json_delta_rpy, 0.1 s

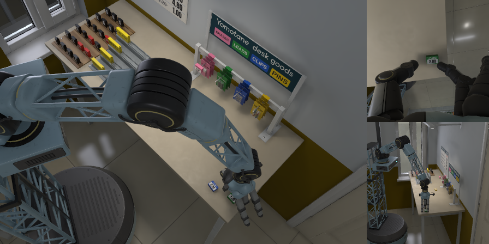R 673 -356 900, 3 1 -100, 16 -99 0, 47, tips 0 -36 176, 30 124 157, 0 34 178, -30 124 158. Base. Camera 303 -620 2087, 23 45 -86, 92 -39 4

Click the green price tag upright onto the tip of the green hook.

{"arm": {"position": {"x": -1.0, "y": -4.2, "z": -1.0}, "rotation": {"roll": 0.0, "pitch": 0.6, "yaw": 0.9}}}
